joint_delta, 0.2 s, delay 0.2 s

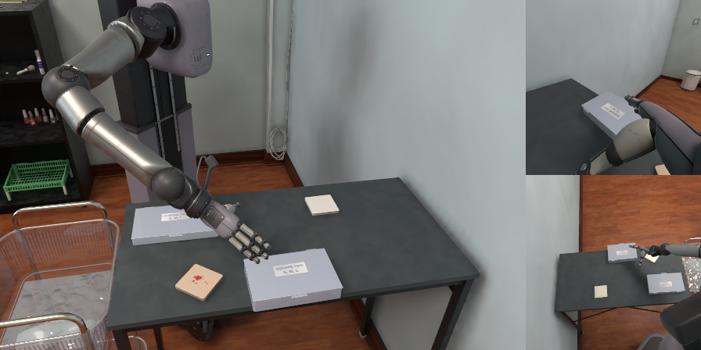R joints 44 80 104 90 -36 -10 -4, 513 -320 90, 25 70 -67, 91 -41 -8, 81, tips 27 -27 95, 22 121 81, 4 129 85, -15 122 82. Torso joints 782. Camera 916 -885 676, -46 70 -54, 83 55 1

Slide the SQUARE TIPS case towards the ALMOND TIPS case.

R850459093530428641690500t500499500i500501499m500500501r501501499
